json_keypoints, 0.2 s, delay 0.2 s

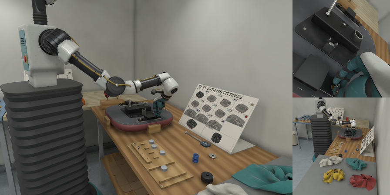R 518 -365 72, 0 0 -100, 26 97 0, 2, tips 15 37 125, 24 54 125, 7 55 125, -10 41 60, -22 40 55. Base. Camera -282 -1133 473, 65 72 -26, 74 -67 2
{"arm": {"points": [518.8, -365.0, 192.1, 515.5, -375.9, 72.1, 521.3, -354.4, 72.1], "thumb": [15.3, 36.9, 124.6], "index": [24.1, 53.7, 125.3], "middle": [6.6, 54.5, 125.2], "ring": [-10.3, 41.5, 60.4], "little": [-21.5, 40.3, 54.7]}, "base": [0.0, 0.0, 0.000]}

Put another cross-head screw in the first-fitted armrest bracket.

{"arm": {"points": [519.0, -365.0, 192.3, 515.6, -376.3, 72.3, 521.7, -354.0, 72.3], "thumb": [15.3, 35.9, 124.6], "index": [24.1, 55.1, 125.6], "middle": [6.6, 55.5, 125.2], "ring": [-10.0, 41.2, 60.6], "little": [-21.2, 40.3, 54.6]}, "base": [0.1, 0.0, 0.000]}
